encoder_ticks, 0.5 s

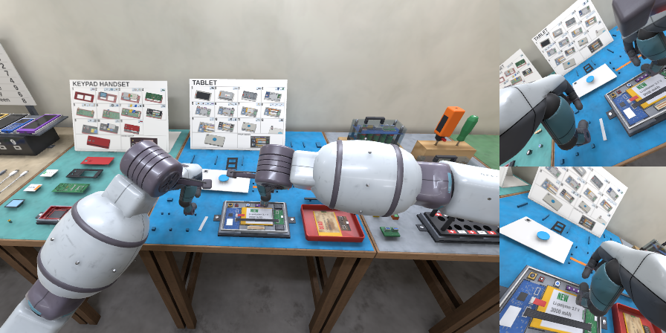R joints 108 35 -91 110 38 -81 89, 755 -28 42, 4 3 -100, 99 -15 4, 2, tips 24 42 133, 27 75 135, 9 54 90. L joints 58 30 -24 124 22 -99 35, 692 178 79, 4 1 -100, -100 -1 -4, 14, tips 23 -34 137, 25 -83 140, 9 -54 90. Torso joints 393. Base. Camera 237 3 556, 80 3 -60, 4 -100 0
3273,2444,1012,3296,2480,1123,3065,2,24,42,133,27,75,135,9,54,90,2710,2395,1776,3459,2294,921,2449,14,23,-34,137,25,-83,140,9,-54,90,393,0,0,2048

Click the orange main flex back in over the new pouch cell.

3276,2427,1019,3153,2495,1219,2988,4,24,41,134,27,75,135,9,55,92,2672,2426,1775,3433,2403,1042,2316,35,23,-19,139,24,-97,140,9,-54,93,394,0,0,2048
